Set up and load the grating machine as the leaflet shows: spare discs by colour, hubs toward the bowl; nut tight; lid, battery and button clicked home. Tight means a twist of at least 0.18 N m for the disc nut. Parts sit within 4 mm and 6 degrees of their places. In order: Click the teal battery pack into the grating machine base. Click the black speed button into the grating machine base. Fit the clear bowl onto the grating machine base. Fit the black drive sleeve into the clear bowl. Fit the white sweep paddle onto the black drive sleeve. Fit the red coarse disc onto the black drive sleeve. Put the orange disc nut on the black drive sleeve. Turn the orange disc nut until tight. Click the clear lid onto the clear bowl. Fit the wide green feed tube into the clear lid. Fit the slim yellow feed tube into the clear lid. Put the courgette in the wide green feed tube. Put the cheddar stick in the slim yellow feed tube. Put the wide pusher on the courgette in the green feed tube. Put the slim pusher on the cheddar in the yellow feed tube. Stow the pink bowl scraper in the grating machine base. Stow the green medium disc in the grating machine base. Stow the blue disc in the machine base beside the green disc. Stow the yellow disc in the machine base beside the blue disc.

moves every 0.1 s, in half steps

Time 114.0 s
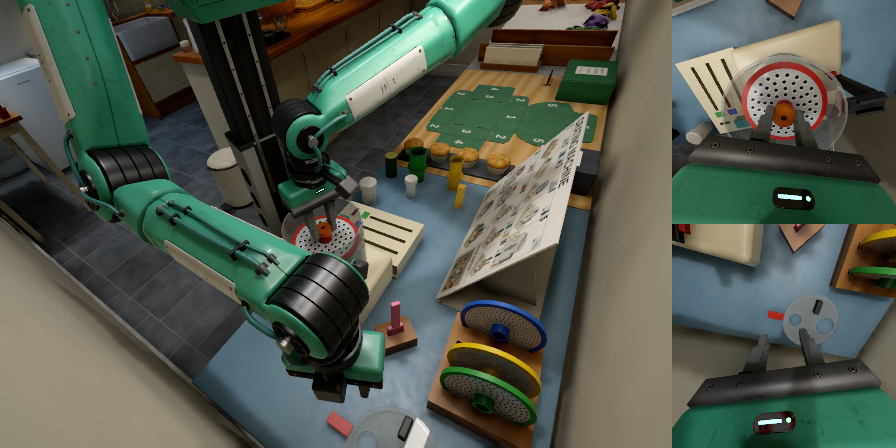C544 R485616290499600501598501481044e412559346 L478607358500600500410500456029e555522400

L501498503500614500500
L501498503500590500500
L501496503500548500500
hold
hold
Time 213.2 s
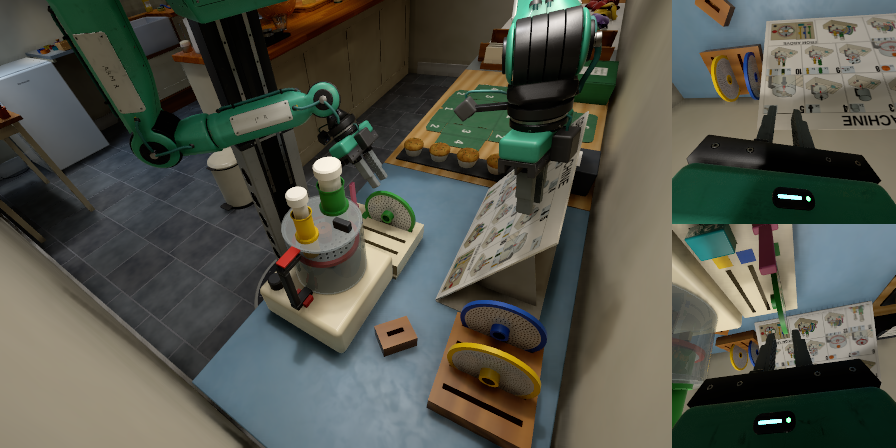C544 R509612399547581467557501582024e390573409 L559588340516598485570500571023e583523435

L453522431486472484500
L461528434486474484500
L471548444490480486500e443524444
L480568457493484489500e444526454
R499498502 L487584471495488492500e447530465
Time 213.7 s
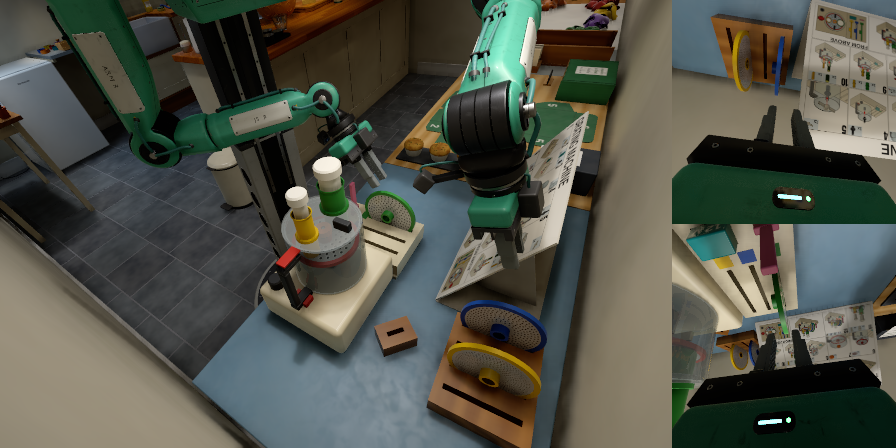C544 R508612399547581466557501582024e390573409 L551599324532593481553500585023e568531420

L491586480496492495500
L496570488498496496500
L497548493
L498522499498500499500
L499506502
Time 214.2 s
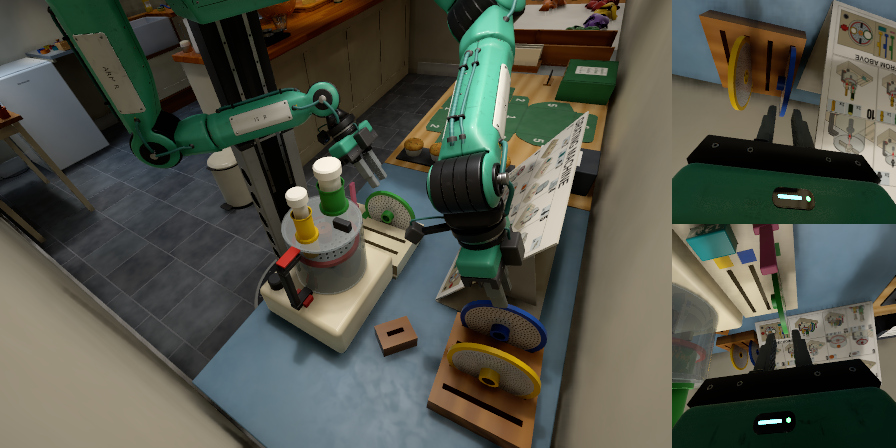C544 R508612399547581466557501582024e390573409 L549615320535592480550500587023e558536416

hold
hold
hold
hold
L499514502
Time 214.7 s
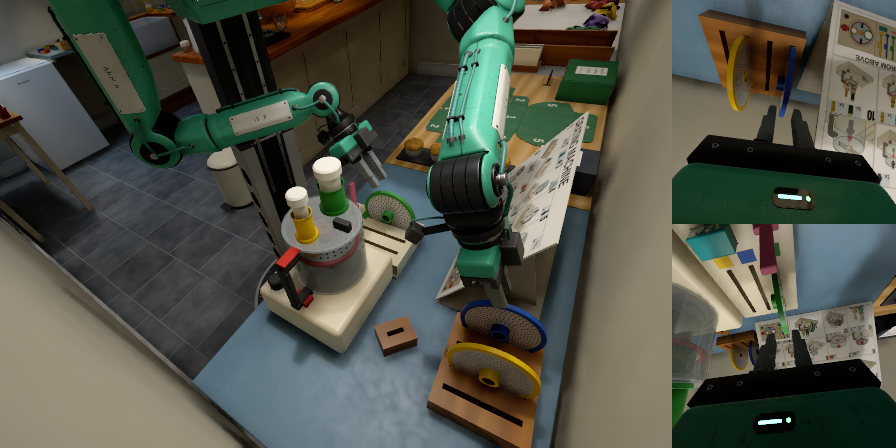C544 R508612399547581466557501582024e390573409 L549615320535592480550500587023e559537416

L499532502
L496544502
L496546502
L497538501
L499526502e486504492
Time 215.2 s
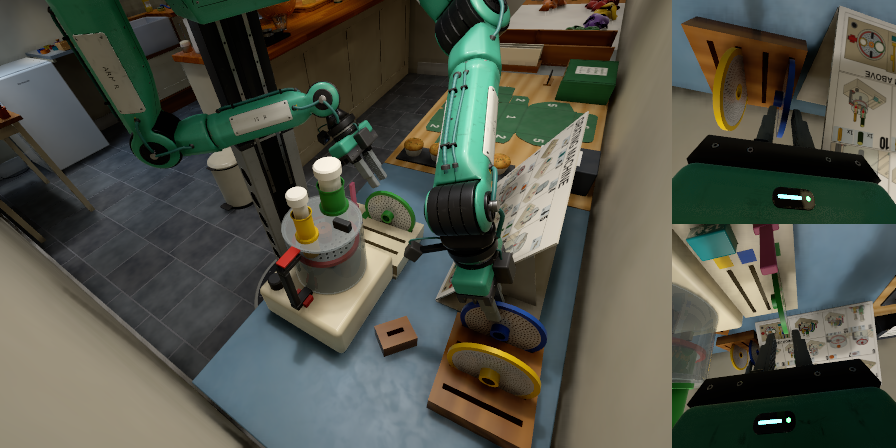C544 R508612399547581466557501582024e390573409 L549627321535592480550500587023e553540415

L497512501e494498494
hold
L499498502
L499496502500500500477
hold
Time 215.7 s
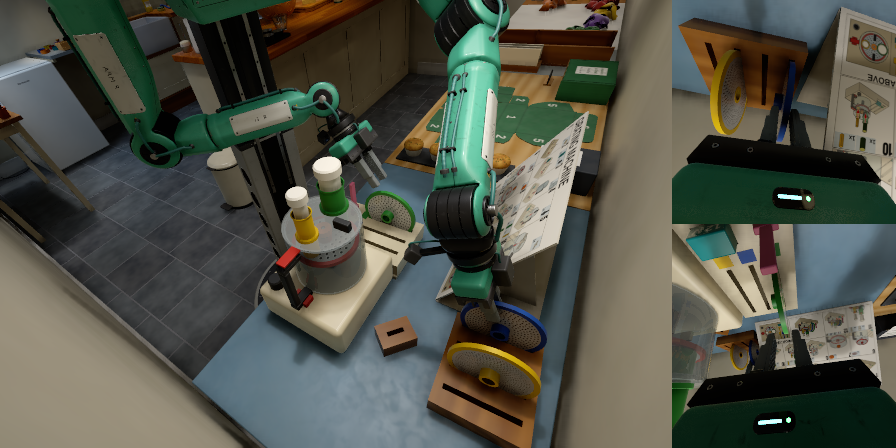C544 R508612399547581466557501582024e390574409 L549628321535592480550500587008e553540414

L499498502
hold
R494500501 L499494502
R476498504500504500500 L499474502
R450498509503510499500 L497448501
R424498512504516500500 L495424504
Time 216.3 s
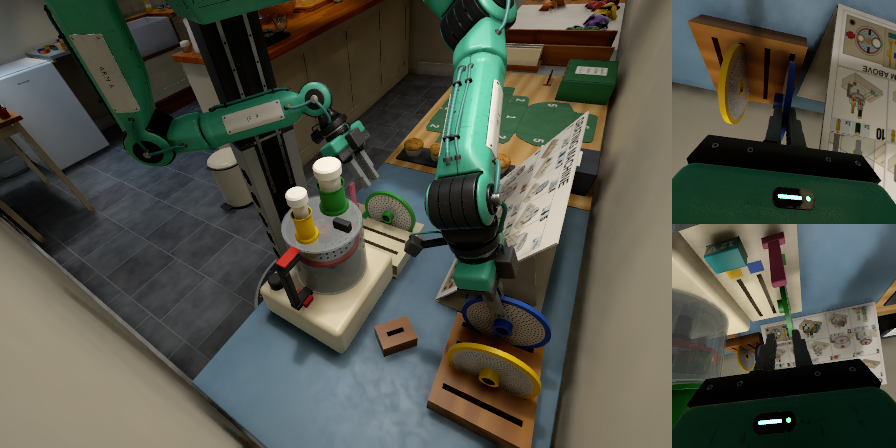C544 R502612400546582465561500580024e386573410 L549621321535592480550500587008e555539415

R406500512506520501500 L492414509502500501500e539472510
R396500509509522501500 L478422520501502506500e536476510
R393500502509522501500 L464442532505502510500
R395500491507524500500e414468510 L444462552509502515500
R396500483507524500500e416466502 L429472569512502519500
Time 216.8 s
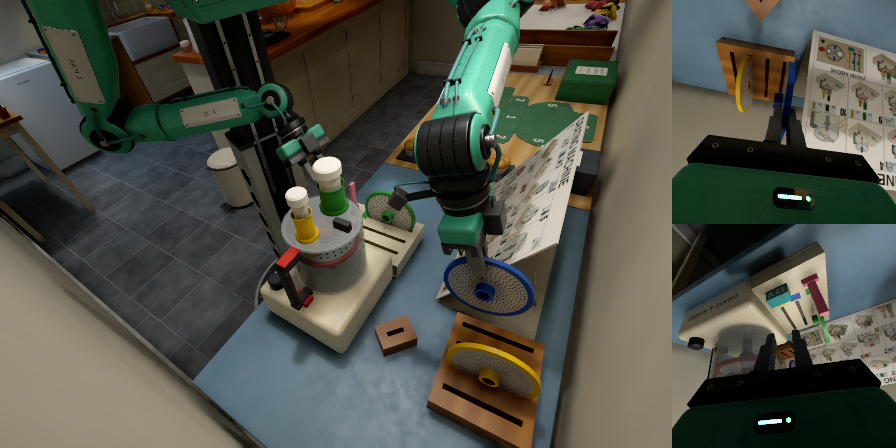C544 R475612400538585463575494565024e363565416 L540605329526595484551501586008e564535420

R398500470507526500500e420462496 L425478580513502520500
R403498459509526501500e425460489 L426478586515504521500
R414498442507524500500e436464477 L429484592514504523500
R426500429507520500500e446472466 L435494598514502523500
R444500416506518499500e460480454 L442502601516502524500
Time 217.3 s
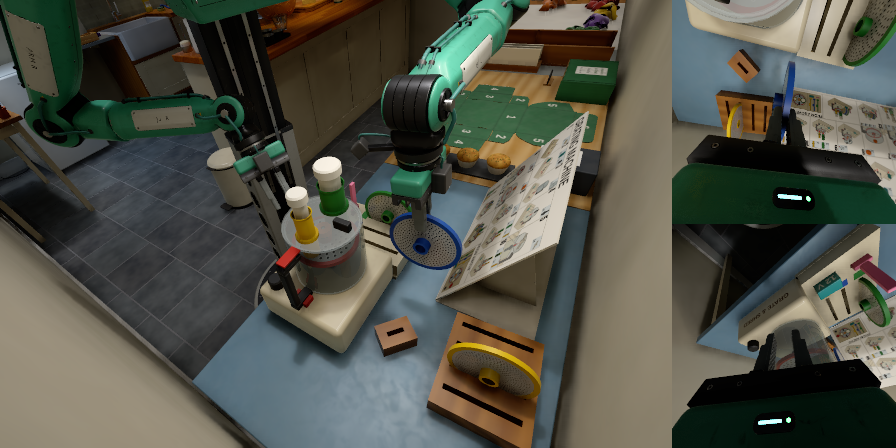C544 R452612385531587462587490548024e344556412 L522601353507600495554501584008e568539432

R458498408504516500500e473486448 L449510602516502524500
R471498402503514499500e486494442 L455520604516504524500
R482498400503512499500e496500439 L461530605515504521500
R492498399503508499500e505504435 L469536600515502518500
R501498400502506501500e512506435 L476536589511502516500
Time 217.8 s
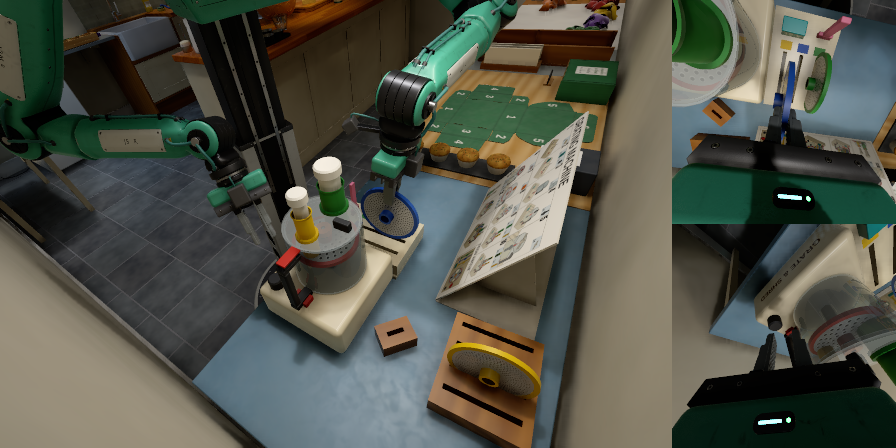C544 R447612358527588462592488538024e340554396 L511608379488599508556500583008e571544448

R505498404500504500500 L483532565509502512500
R509496414 L489526540506502509500
R509498435500502500500 L495514520
R506498459
R503498480
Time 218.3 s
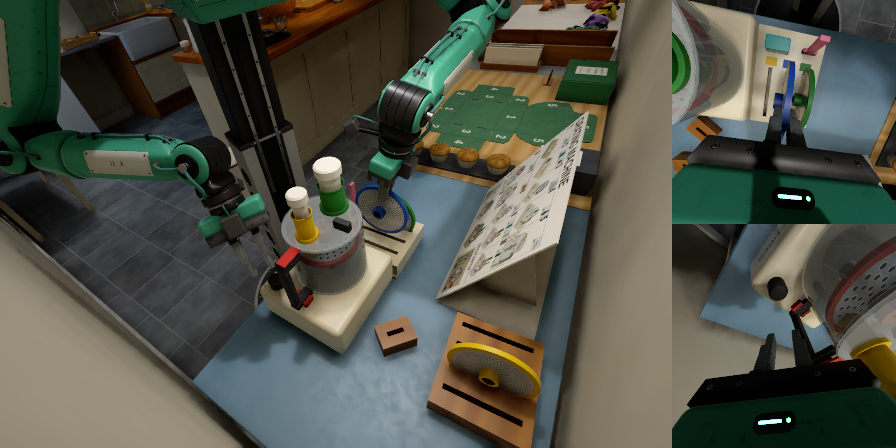C544 R449612340526589462593488536024e344555384 L510613386483598512557500582008e571546455

hold
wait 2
R499498502
hold
R501498503 L502498501
hold
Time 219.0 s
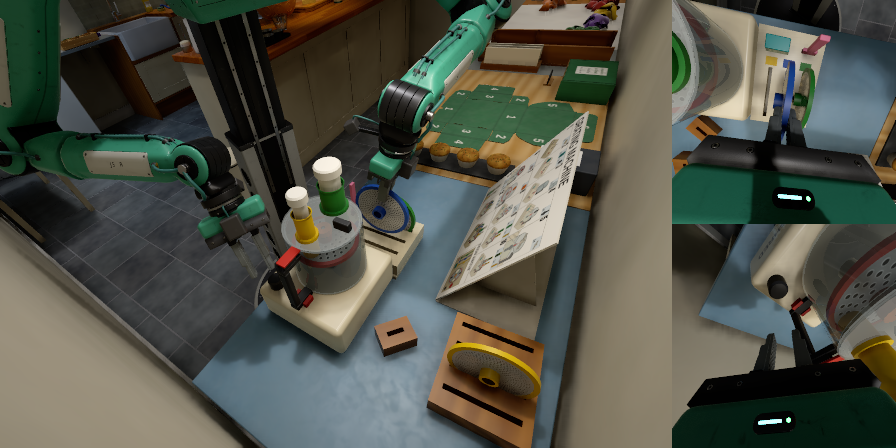C544 R449612340526589462593488536024e345555384 L510613386483598512557500582008e571546455

hold
hold
L503502507492500505500
L506506513488500509500
L507510516486498510500
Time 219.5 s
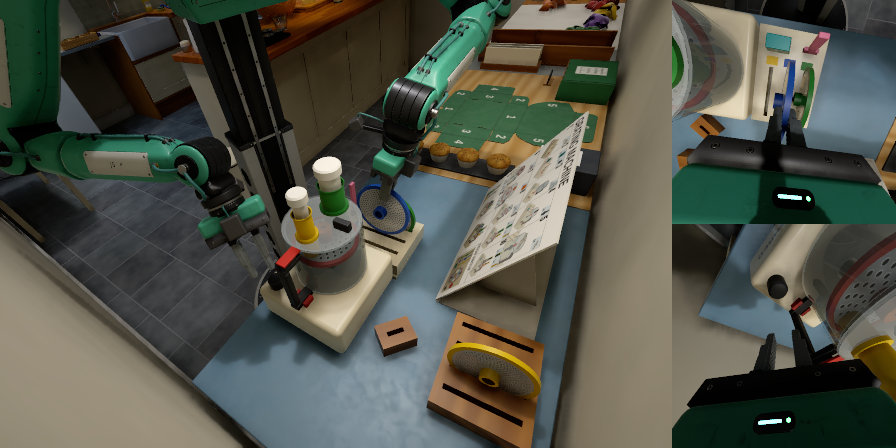C544 R449612340526589462593488536024e345556384 L511614387479598506556507582008e572545459

L505514515488498509500
L504514509492500505500
L501512503
L502506501
L501502506
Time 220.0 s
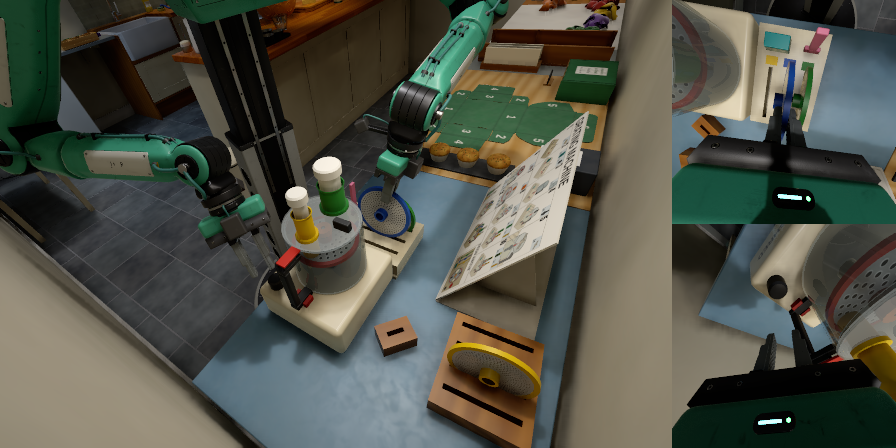C544 R449612340526589462593488536024e345556384 L512617388476597502556512582008e573545465

L504502509
L504504509
L501506506504500498500
L497506498508500495500
L492508490512500491500
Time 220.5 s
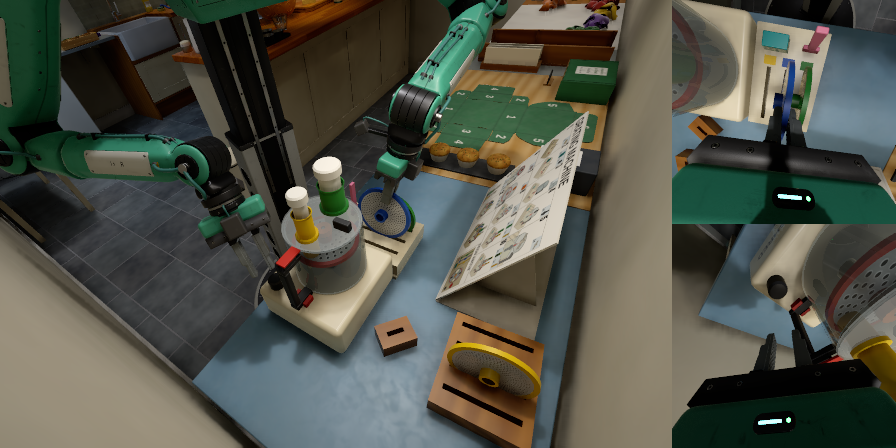C544 R449612340526588462593488536024e345556384 L511618389477597504556509582008e573546464

L490510486514500490500
L494506491510500492500
L497500498
R500498504
hold
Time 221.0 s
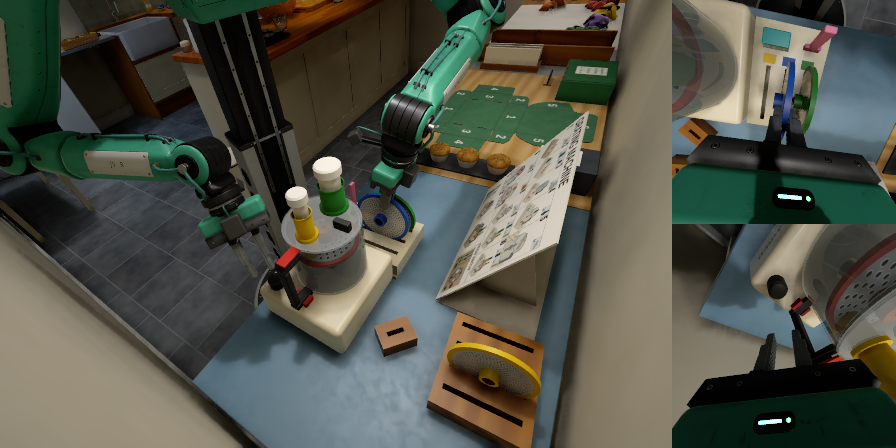C544 R449612340526588462593488536024e345556384 L510619387482598510556502583008e570548458

L499500502
L498512499
L497524498503500499500
L497526498e492504486
L497520501
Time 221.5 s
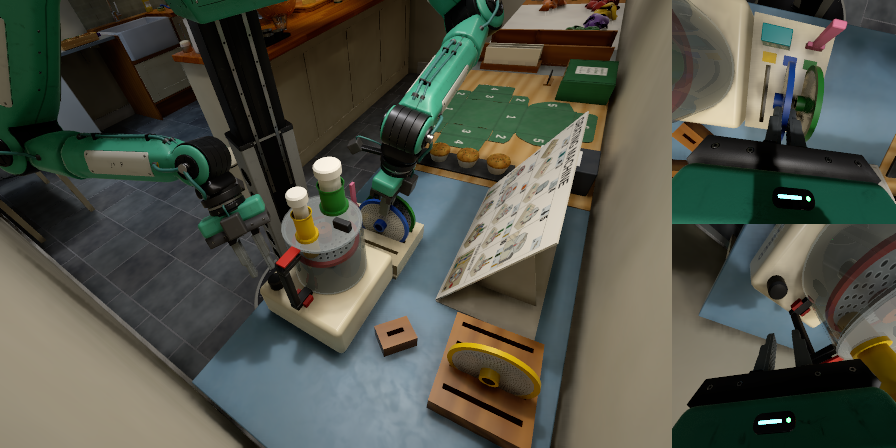C544 R449612340526589462593488536024e345556384 L510624386482598512556500583008e568549456

L499510502
L499504502500500500516
hold
hold
hold
L499494502
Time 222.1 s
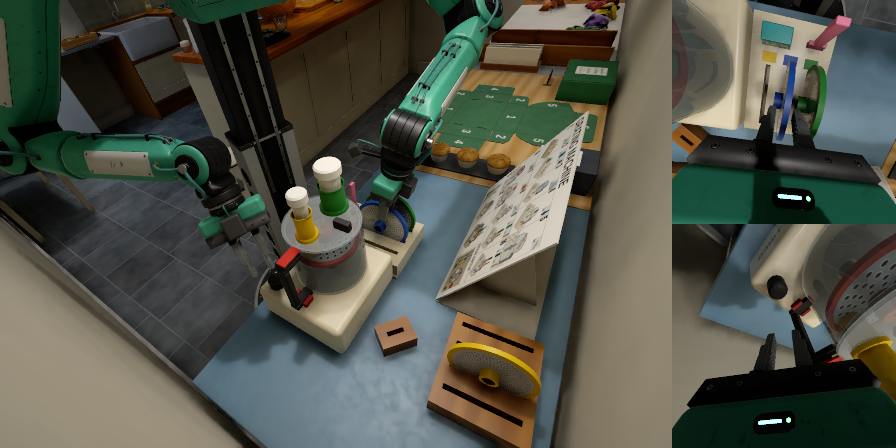C544 R449612340526589462593488536024e345556384 L510625386482598512556500583024e568549456

L499472502
L501450498
L504440490
L508444479
L515460453499500497500
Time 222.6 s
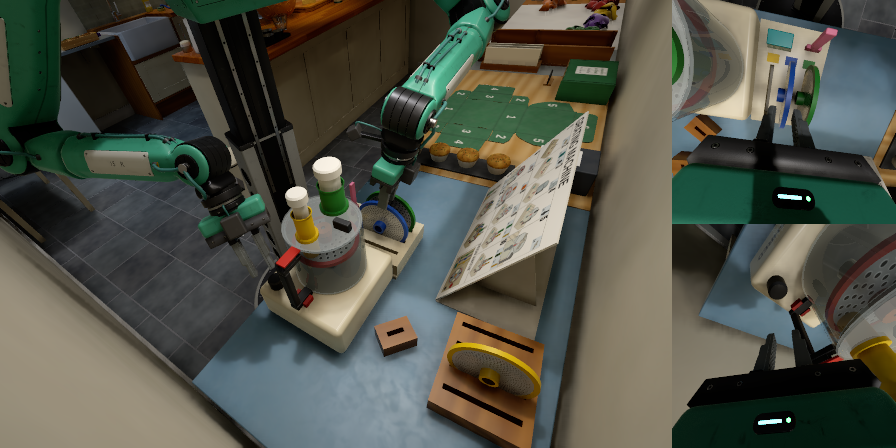C544 R449612340526588462593488536024e345556384 L511614384482598512556500583024e571546455

L524480428496500495500
L528494409495498492500e488490432
L533500398494498491500e483486424
L536502393491498488500e477486423
L536502393491498485500e474486425
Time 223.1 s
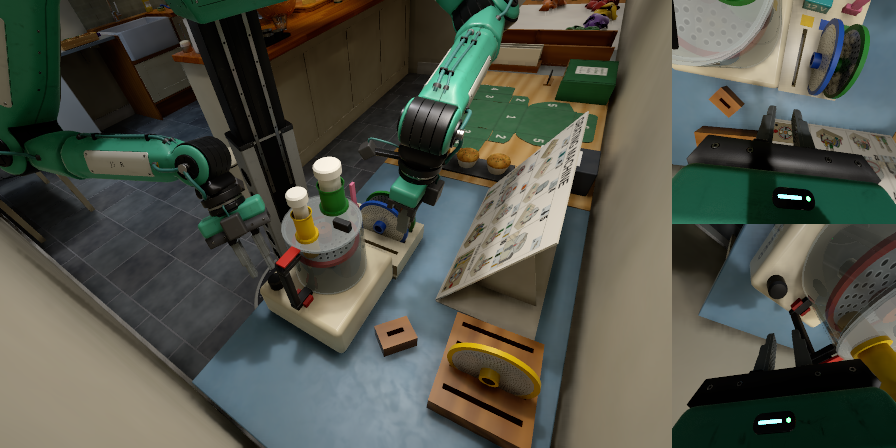C544 R449612340526589462593488536024e345555384 L519612360489599507555500583024e567543437

L537502394487498483500e471486426
L537502394485498479500e470482427
L538502392484496476500
L539502390482496475500
L539500390482496472500
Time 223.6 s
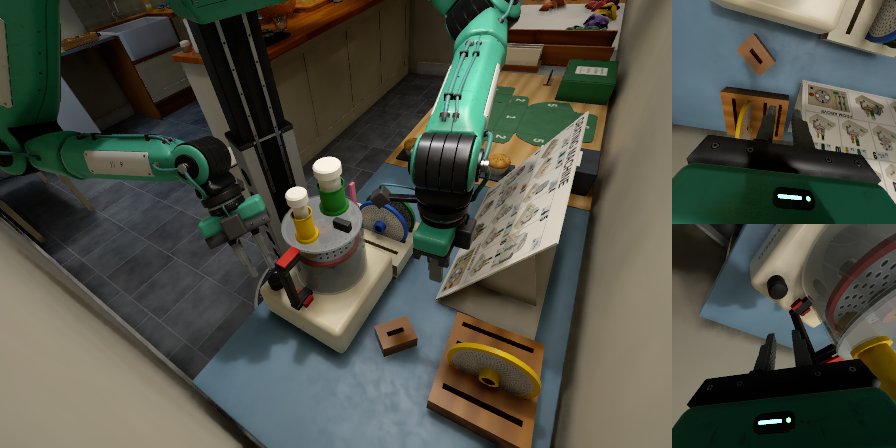C544 R449612340526588462593488536024e345556384 L529613331507600495553500585024e558539418

L540500393480496471500
L539500399480496471500e444474430
L537502410482496472500e440474433
L526504431486498477500e444480446
L517508457489498484500
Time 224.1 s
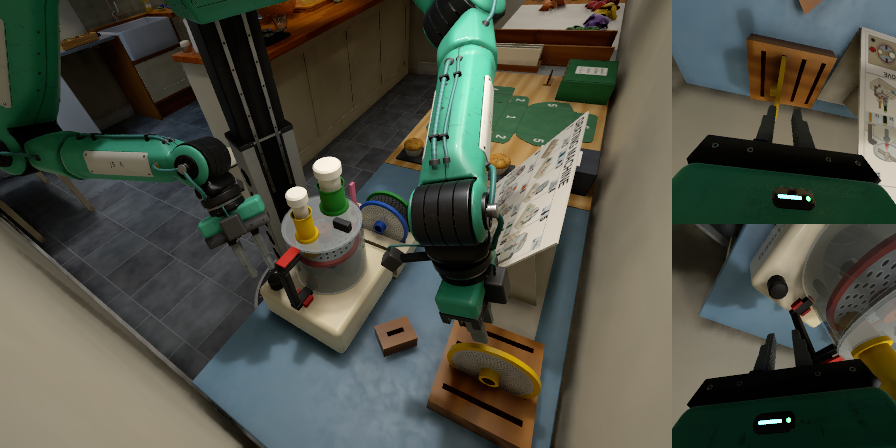C544 R449612340526589462593488536024e344556384 L538614305531594482550500587024e544533401

L510506480492500490500
hold
hold
L500498504500500500500
L501500503
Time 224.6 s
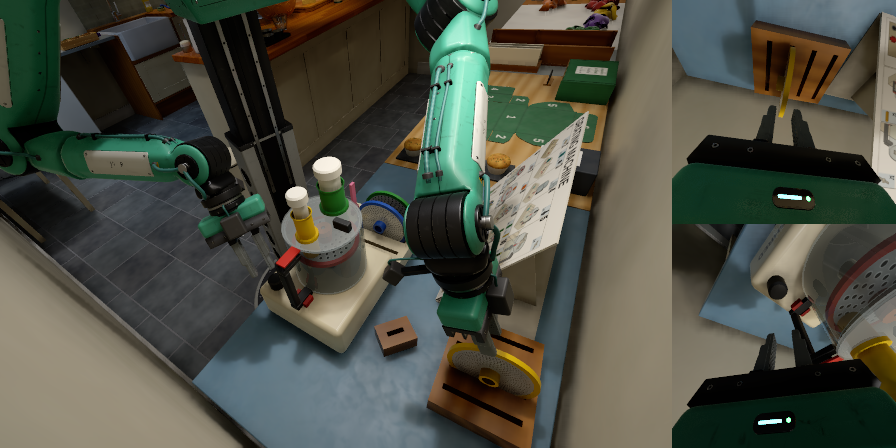C544 R449612340526588462593488536024e345556384 L539615303535592479550500587024e541533399

L499514502
L499530502
L500542504
L502546504
L500540504
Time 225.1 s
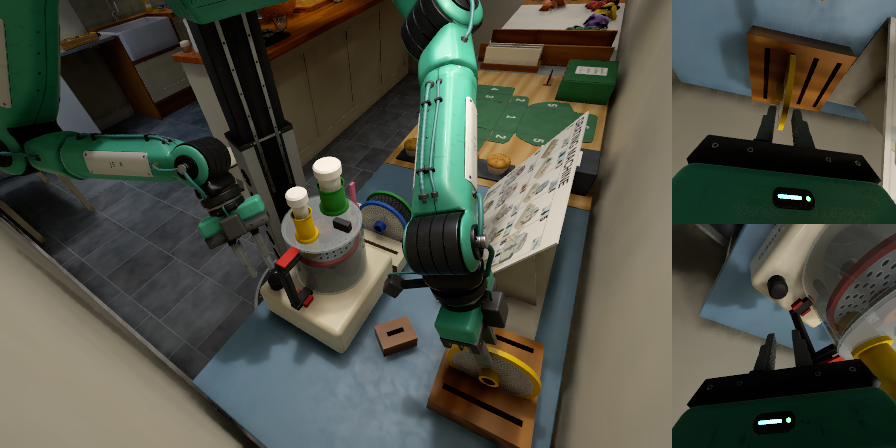C544 R449612340526589462593488536024e344555384 L539624303535592480550500587024e534534398

L500528504
L501512503
hold
hold
L500496504500500500476
